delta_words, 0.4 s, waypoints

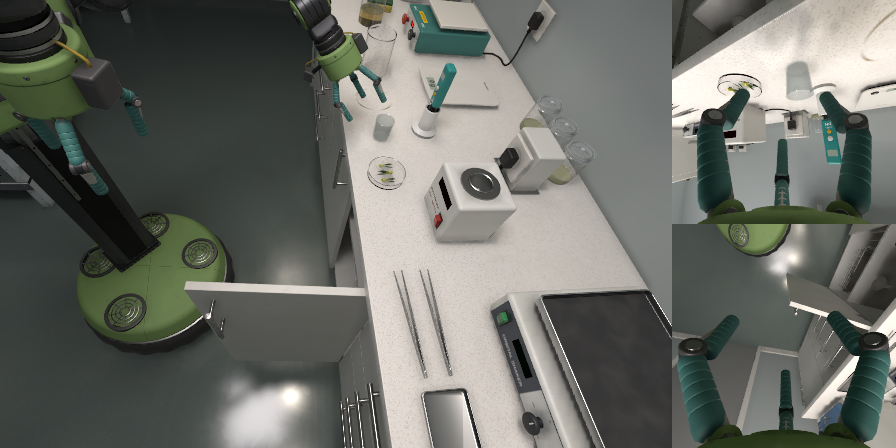R -254 346 297, 0 100 0, 64 0 77, 102. L 130 502 653, 61 77 -18, -1 24 97, 86. Camera 1514, 10 84 53, 99 -12 0

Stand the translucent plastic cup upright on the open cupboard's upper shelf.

R right 0 L right 46 up 1 away 16 tipnear 7 ccw 6 tipright 5
